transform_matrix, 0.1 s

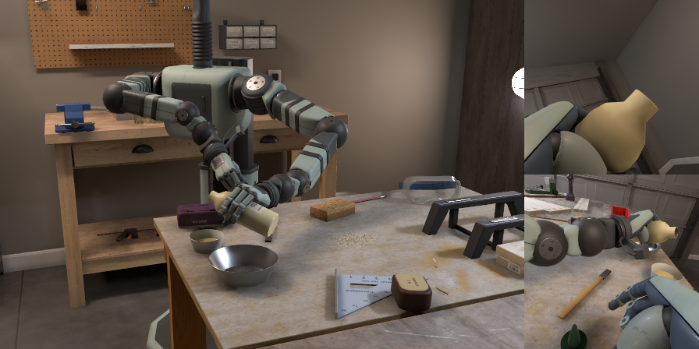R 378 316 70, -23 58 -78, 93 37 1, 37, tips 12 5 104, 12 73 105, 5 37 62, -8 34 55. L 650 403 96, 80 -30 -53, -60 -23 -77, 21, tips 14 -13 103, 18 -54 107, 3 -39 105, -10 -42 101. Camera 1644 952 495, -88 -41 -26, -42 91 0
right matrix: -0.295 0.927 -0.231 0.378 0.722 0.374 0.582 0.316 0.626 0.005 -0.780 0.070; gripper: 0.037; thumb: 0.012 0.005 0.104; index: 0.012 0.073 0.105; middle: 0.005 0.037 0.062; ring: -0.008 0.034 0.055
left matrix: -0.112 -0.596 0.795 0.650 -0.927 -0.227 -0.300 0.403 0.359 -0.770 -0.527 0.096; gripper: 0.021; thumb: 0.014 -0.013 0.103; index: 0.018 -0.054 0.107; middle: 0.003 -0.039 0.105; ring: -0.010 -0.042 0.101

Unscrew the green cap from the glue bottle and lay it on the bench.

right matrix: -0.283 0.933 -0.221 0.387 0.727 0.359 0.585 0.284 0.625 0.005 -0.780 0.109; thumb: 0.013 0.005 0.104; index: 0.013 0.074 0.105
left matrix: -0.110 -0.599 0.793 0.647 -0.943 -0.190 -0.274 0.401 0.315 -0.778 -0.543 0.091; gripper: 0.006; thumb: 0.018 -0.059 0.083; index: 0.014 -0.013 0.087; middle: 0.005 -0.023 0.095; ring: -0.010 -0.040 0.099
